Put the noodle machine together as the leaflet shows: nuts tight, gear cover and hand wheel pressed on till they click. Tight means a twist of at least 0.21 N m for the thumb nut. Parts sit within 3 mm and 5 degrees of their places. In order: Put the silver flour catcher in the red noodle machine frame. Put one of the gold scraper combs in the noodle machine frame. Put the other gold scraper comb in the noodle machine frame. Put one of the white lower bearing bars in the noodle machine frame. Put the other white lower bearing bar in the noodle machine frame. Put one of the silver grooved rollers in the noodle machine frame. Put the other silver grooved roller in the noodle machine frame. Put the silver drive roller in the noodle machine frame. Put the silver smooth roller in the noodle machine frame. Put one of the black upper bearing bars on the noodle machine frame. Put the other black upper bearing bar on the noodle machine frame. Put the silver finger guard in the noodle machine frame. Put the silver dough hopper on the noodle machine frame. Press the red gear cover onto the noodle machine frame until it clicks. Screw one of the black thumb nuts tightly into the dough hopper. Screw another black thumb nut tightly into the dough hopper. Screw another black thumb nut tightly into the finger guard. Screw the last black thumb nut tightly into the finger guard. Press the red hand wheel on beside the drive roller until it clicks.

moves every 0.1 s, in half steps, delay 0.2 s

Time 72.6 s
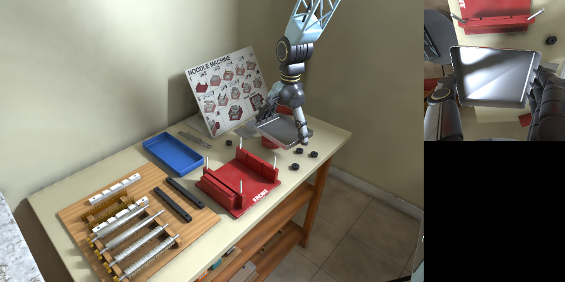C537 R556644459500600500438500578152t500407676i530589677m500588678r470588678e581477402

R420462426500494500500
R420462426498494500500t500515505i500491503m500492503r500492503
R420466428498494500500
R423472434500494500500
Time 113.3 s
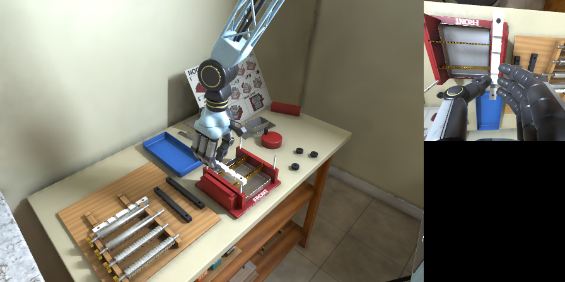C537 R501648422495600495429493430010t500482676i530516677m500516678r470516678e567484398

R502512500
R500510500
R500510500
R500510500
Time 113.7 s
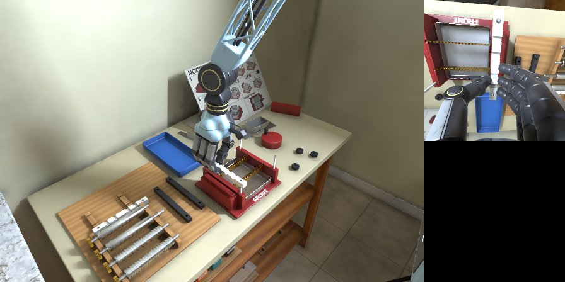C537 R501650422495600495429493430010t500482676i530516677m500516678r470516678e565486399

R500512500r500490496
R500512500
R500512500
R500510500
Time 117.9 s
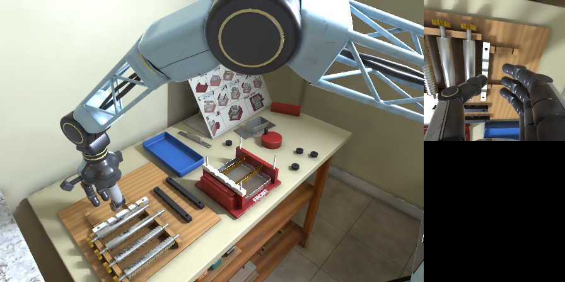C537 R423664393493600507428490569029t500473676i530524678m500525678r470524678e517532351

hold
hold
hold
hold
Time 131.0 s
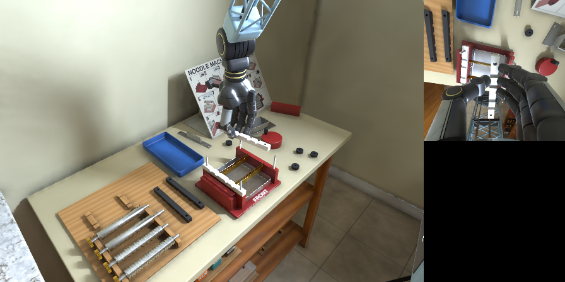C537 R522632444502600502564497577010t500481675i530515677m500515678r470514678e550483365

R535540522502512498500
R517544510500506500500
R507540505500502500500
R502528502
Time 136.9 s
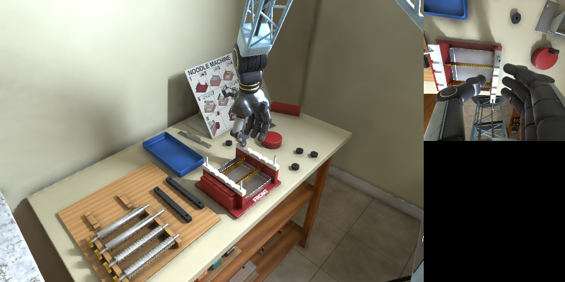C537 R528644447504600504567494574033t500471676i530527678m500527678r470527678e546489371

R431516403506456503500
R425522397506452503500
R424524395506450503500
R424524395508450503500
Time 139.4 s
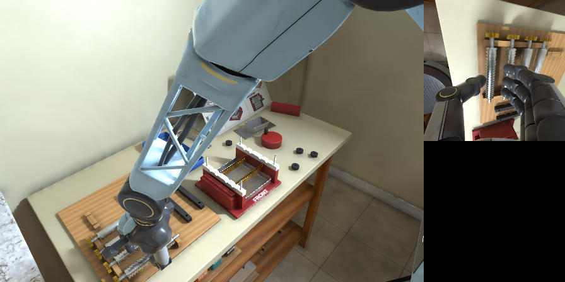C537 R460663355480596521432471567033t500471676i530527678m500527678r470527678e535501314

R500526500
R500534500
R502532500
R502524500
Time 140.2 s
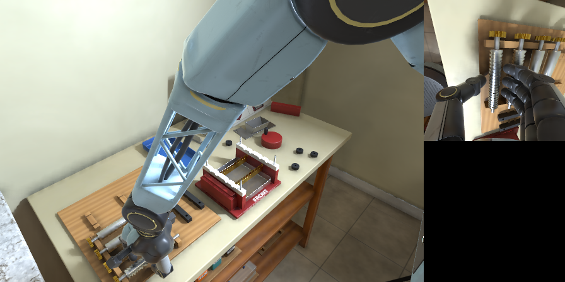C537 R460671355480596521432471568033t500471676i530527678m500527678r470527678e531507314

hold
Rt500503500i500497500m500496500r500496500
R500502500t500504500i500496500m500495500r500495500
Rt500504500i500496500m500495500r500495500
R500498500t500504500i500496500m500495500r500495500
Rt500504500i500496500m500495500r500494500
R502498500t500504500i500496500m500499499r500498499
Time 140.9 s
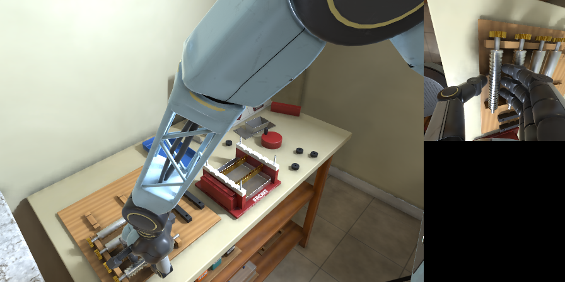C537 R460672355480596521432471568025t500474676i530523678m500523678r470523678e531507315

Rt500500501i500501500m500498499r500498499
Rt500507498i500497499m500495498r500495498
Rt500515494i500492497m500490497r500490497
Rt500520491i500489496m500487496r500487496
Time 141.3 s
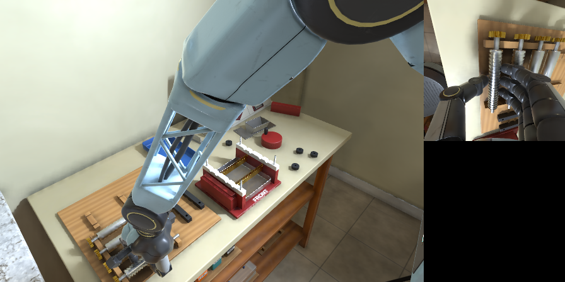C537 R460671355480596521432471567022t500476676i530522678m500522678r470521678e531507315

hold
Rt500519492i500489497m500487496r500487496
R502496500
R502492500
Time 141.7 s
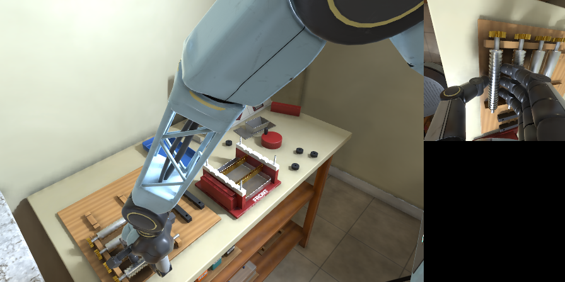C537 R460672355480596521432471567019t500478675i530521678m500521678r470520678e531507315

R502482500i500489496
R500472500
R500460500
R500452500
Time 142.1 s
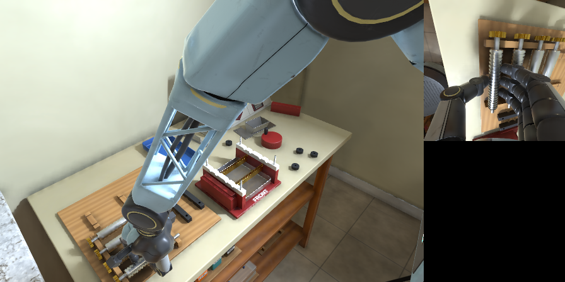C537 R460669355480596520432471567019t500478675i530521678m500520678r470520678e533505314

R502446502e525468489
R505448506
R514454515
R527458527498500498500
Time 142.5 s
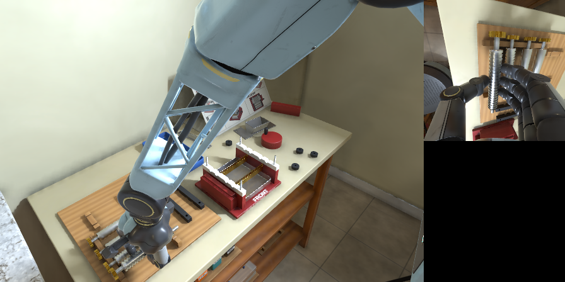C537 R460659355479596520432471567019t500478675i530520678m500520678r470520678e538498313

R545466545495500494500
R563472562493500493500
R574478574493502493500
R581480580493502493500
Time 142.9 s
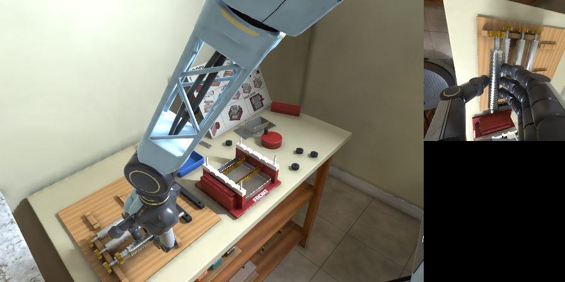C537 R466652360481596519432473568019t500478675i530520678m500520678r470520678e542492318

R583482582493500493500
R583482582491500493500
R583482582491502491500
R585482581491502491500
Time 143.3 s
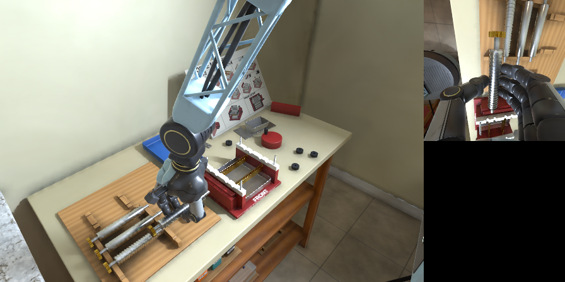C537 R485648378486598514431480569019t500478675i530520678m500520678r470520678e550480341

R583482582493502493500
R583482582493500493500
R583482582493500491500
R583484580491502491500
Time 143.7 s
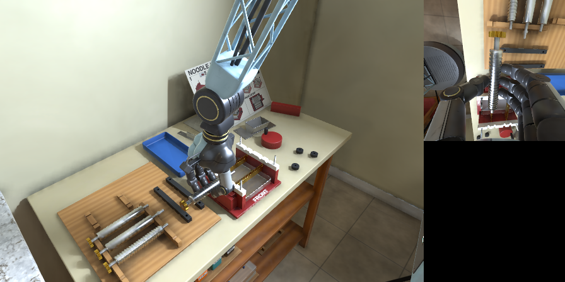C537 R503644395491599508431488571019t500478675i530520678m500520678r470520678e558475358

R581488578491502493500
R576492574493500493500
R563508562495500492500
R547526545
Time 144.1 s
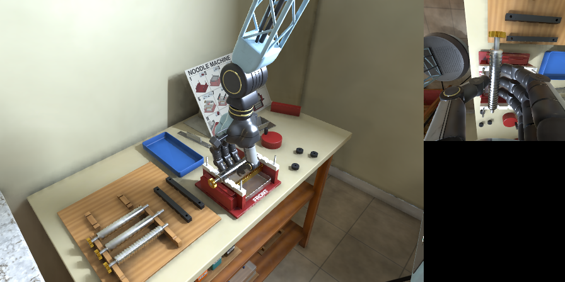C537 R520642412496600502431496572019t500478675i530520678m500520678r470520678e567472373

R527542527498502496500
R515548512
R504540504
R500524500
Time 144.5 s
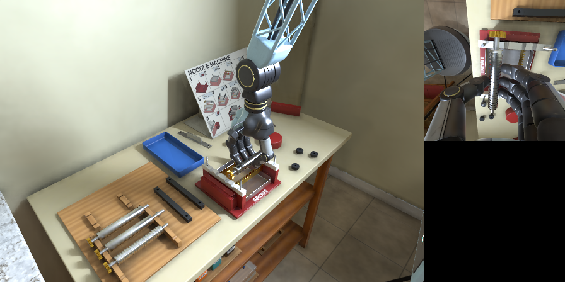C537 R529648420500600500431500572019t500478675i530520678m500520678r470520678e565477382

R500508500
hold
hold
hold
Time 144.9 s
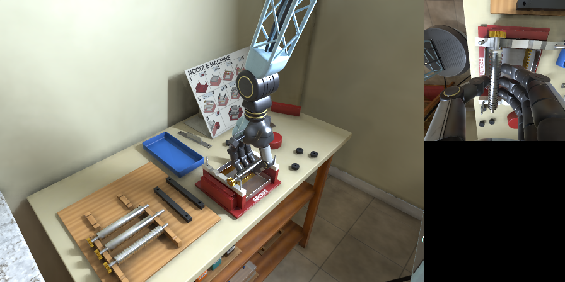C537 R530653421500600500431500572019t500478675i530520678m500520678r470520678e563479384

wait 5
R500504500
R500508500498498502500
R500514500
R500518500
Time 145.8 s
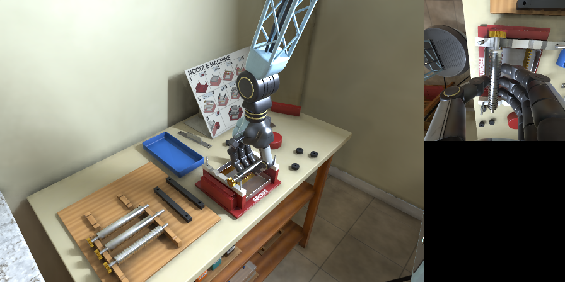C537 R530654421500600500431500572019t500478675i530520678m500520678r470520678e563479385

R500514498
R500508500
hold
hold
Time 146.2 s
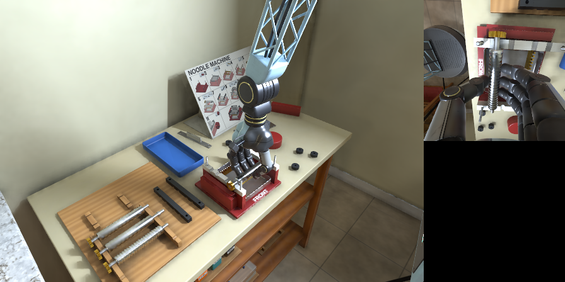C537 R529657420499600499430500572019t500478675i530520678m500520678r470520678e562481387

hold
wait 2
R500502500t500509497i500494498m500494498r500493498
Rt500499500i500499500m500499500r500499500
Ri500501500m500501500r500501500
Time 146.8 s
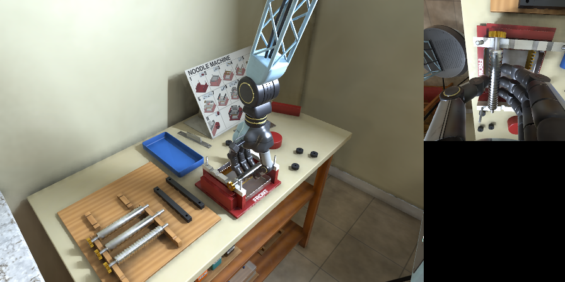C537 R530657421499600499430500572019t500478675i530520678m500520678r470520678e562482387

R500498500
Rt500500499i500501500m500501500r500501500
R500498500i500501500m500501500r500501500
R500494500t500496500i500505500m500505500r500505500
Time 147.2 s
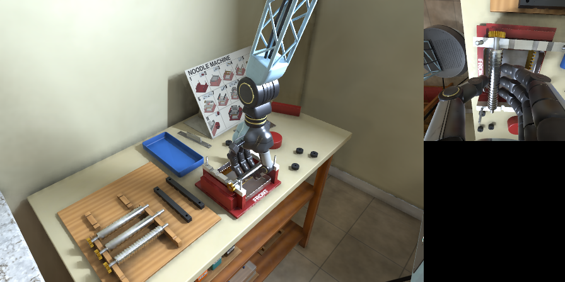C537 R530658421499600499430500572023t500476676i530522678m500522679r470521679e562482387

R500488500t500494501m500505500r500506500
R500474500
R500460500t500498501
R498444498r500500499e524466461
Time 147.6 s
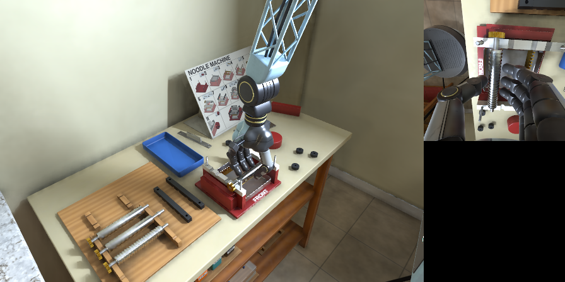C537 R529656421499600499430500572029t500473675i530525678m500525679r470525679e562481387

R491438491500500502500
R471448477502500502500
R452466465504500502500
R428490447506498503500
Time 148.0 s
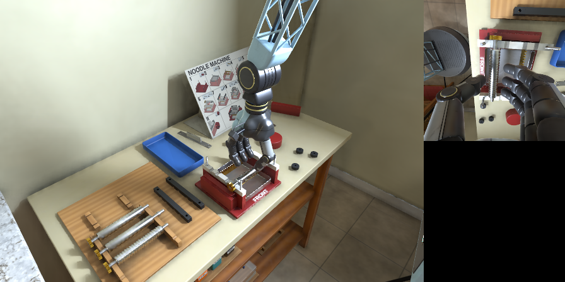C537 R528644419498600500430498572033t500471676i530527678m500527679r470527678e568473377

R411508435507498507500
R404518426507500507500
R399522424509500507500
R397522423509498509500
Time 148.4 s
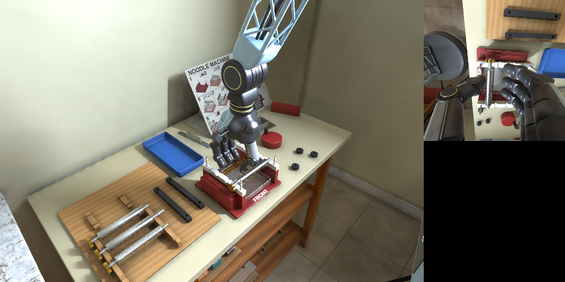C537 R512643408494600504430493571033t500471676i530527678m500527679r470527678e560475366

R397522423509498509500
R397522425509500509500
R397524423509500509500
R397524423509498509500
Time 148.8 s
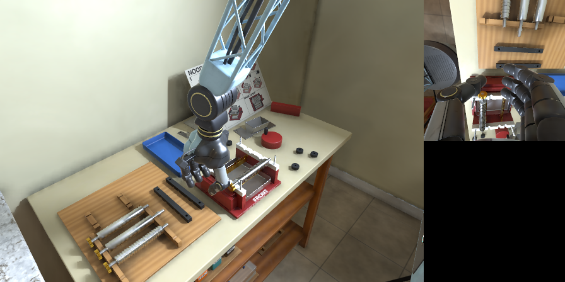C537 R490647392489599510430485570033t500471676i530527678m500527679r470527678e549482350

R397524423509498509500
R400526426509498509500
R408530429509500509500
R426534444507500507500
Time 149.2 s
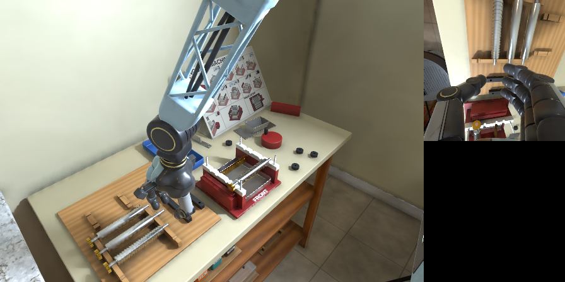C537 R470652378485598515431478569033t500471676i530527678m500527679r470527678e541490336

R445534458505498506500
R467532477
R485524490502500504500
R496514498
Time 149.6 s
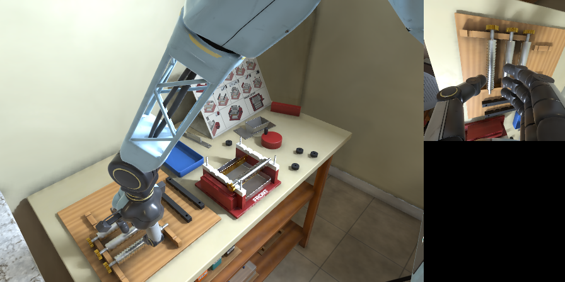C537 R452660364480596520431472567033t500471676i530527678m500527679r470527678e532504321

hold
hold
R500500502
hold
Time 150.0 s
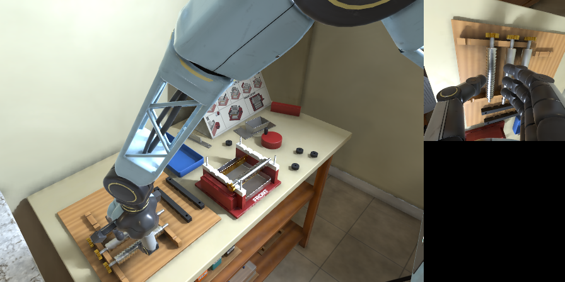C537 R451663364479596521432470567033t500471676i530527678m500527679r470527678e531505320

hold
hold
R500506500
R500514500
R500526500
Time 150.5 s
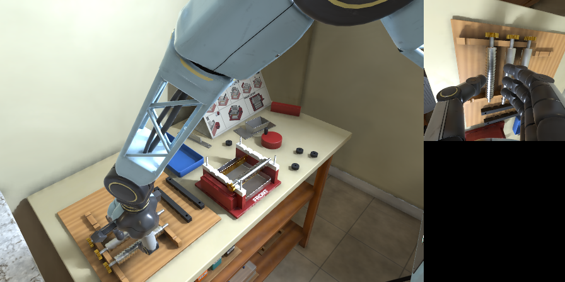C537 R451663364479596521432470567033t500471676i530527678m500527679r470527678e531505320

R500534500
R500532500
R500526500
R500514500
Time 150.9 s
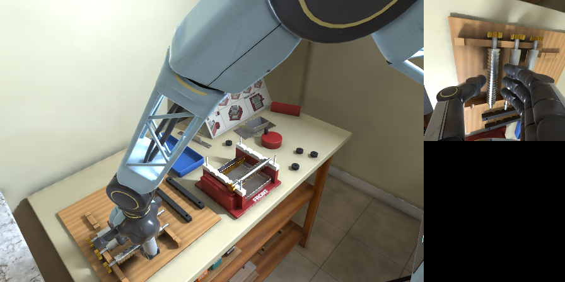C537 R451669364479596521432471567033t500471676i530527678m500527679r470527678e528510320

hold
hold
R502502500t500503500i500498500m500497500r500499501
Rt500506500i500495500m500494500r500496501
Ri500495500r500495500
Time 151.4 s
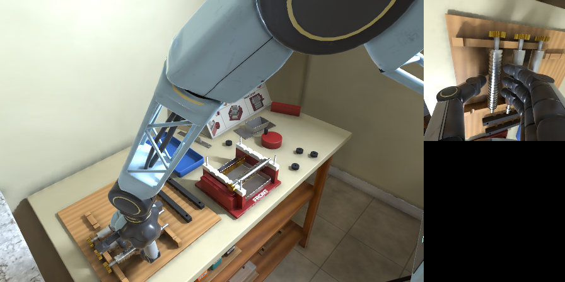C537 R451671364479596521432470567032t500471676i530527678m500526679r470527678e528511320

R500498500t500506500i500495500m500494500r500494500
Rt500506500i500495500m500494500r500494500
Rt500501500i500494500m500499500r500494500
Rt500505498i500498499m500496498r500497499
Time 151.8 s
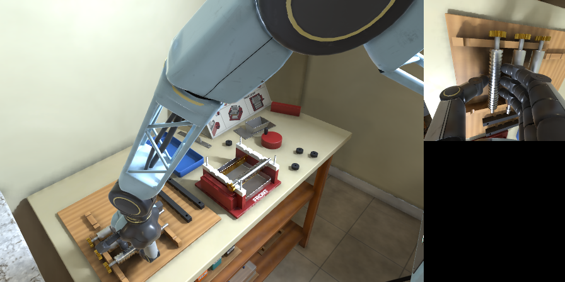C537 R451671364479596521432470567021t500476677i530522679m500521679r470521679e528511320

Rt500513494i500494497m500492496r500494497
Rt500521491i500491496m500488496r500490496
Rt500523491i500489496m500487496r500489496
Rt500521491r500489496
R500496500
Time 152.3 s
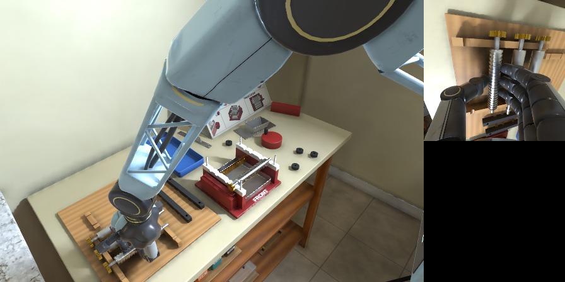C537 R451672364479596521432470567019t500478676i530521678m500520678r470520678e528511320

R500494500i500489496
R500490500
R500482502
R500472502
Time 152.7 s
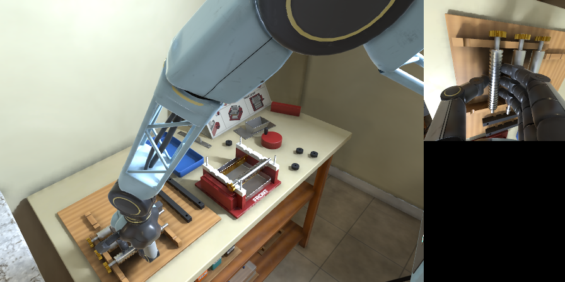C537 R451671364479596521432470567019t500478676i530521678m500520679r470520678e528511320

R500460500
R502452500
R502448502
R505448506
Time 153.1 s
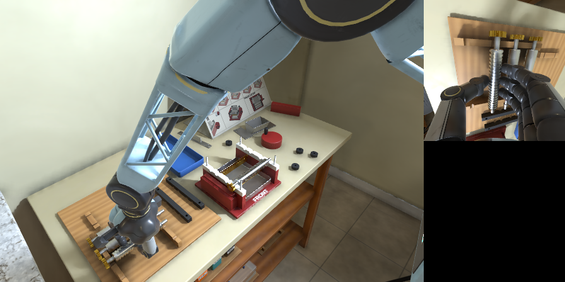C537 R451665364479596521432470567019t500478676i530521678m500520679r470520678e531506320

R514454515498500496500e519468508
R527460527495500494500
R547470547491500491500
R563478564487500487500
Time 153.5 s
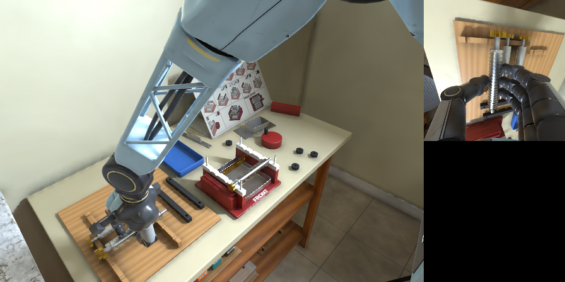C537 R453655366480596520431472567019t500478676i530521678m500520679r470520678e535498322

R574484574482502484500
R579488580482502482500
R583490584482500482500
R586490585482500482500
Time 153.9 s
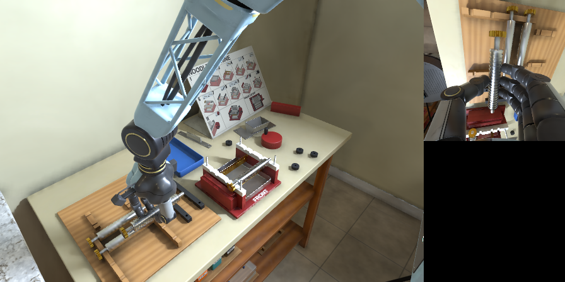C537 R467651379489599511430485570019t500478676i530521678m500520679r470520678e540491342

R584490586482502482500
R583490584482502482500
R583492584482500482500
R585492583482500482500e516506575
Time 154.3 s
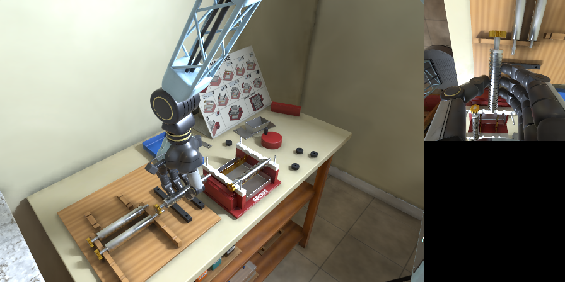C537 R485649396502600498430503571018t500478675i530521678m500520679r470520678e544488361

R585492583482502482500e514510571
R583492582482502482500e512514571
R579494580482500482500e509520569
R577500576484500484500e505526564
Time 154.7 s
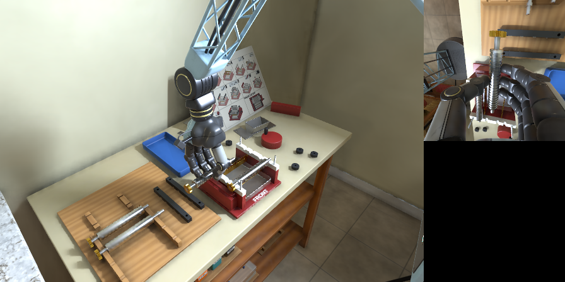C537 R503647413514598485431520570018t500478675i530521678m500520679r470520678e548489377

R561510562487500487500
R547518545491500489500
R529522527495500492500
R513520513498500496500
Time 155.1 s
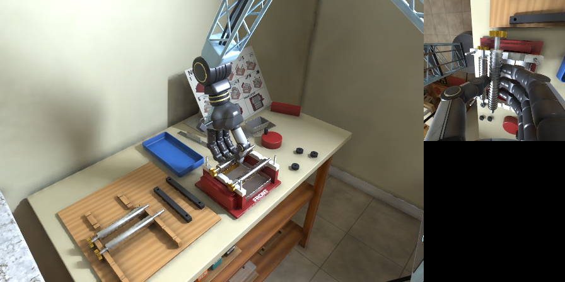C537 R518648427524594475434535567018t500479675i530521678m500520679r470520678e549495389

R505510506
R500504502
Rt500520492i500488496m500487495r500488495
hold
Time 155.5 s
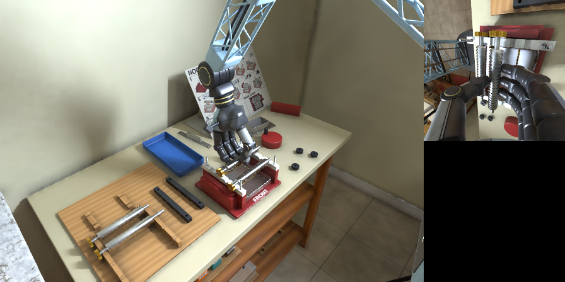C537 R521652430526593473435538566018t500479675i530521678m500520679r470520678e548497391

hold
hold
hold
hold
hold
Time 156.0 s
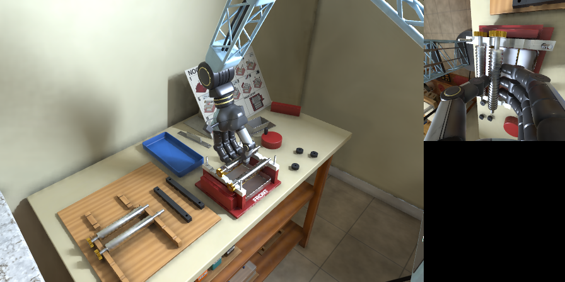C537 R521652430526593473435538566018t500478675i530521678m500520678r470520678e548497391

R500502500
R500508500
R502516500498500502500
R502520498
R502518498
R498512498
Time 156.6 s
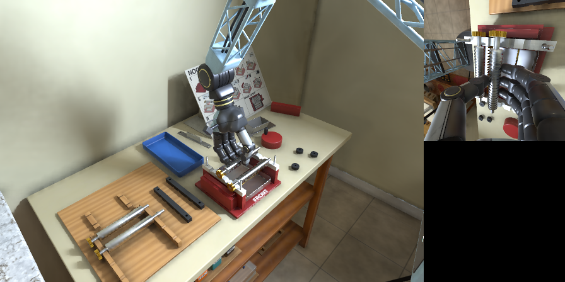C537 R521655430526593472435538566018t500478675i530521678m500520678r470520678e547499393

R500506500
hold
hold
R500500500500502500500
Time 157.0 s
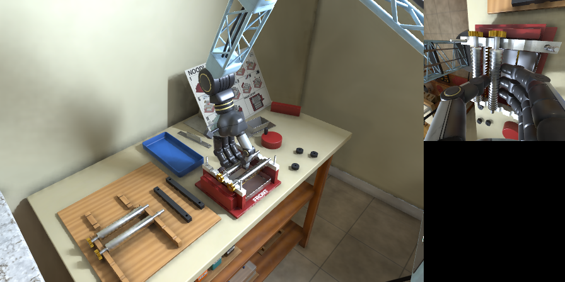C537 R521657430525593472435538566018t500478675i530521678m500520678r470520678e546500393

hold
hold
R500502500t500510497i500494498m500493498r500494498
R500504500t500500501i500499500m500499500r500499500
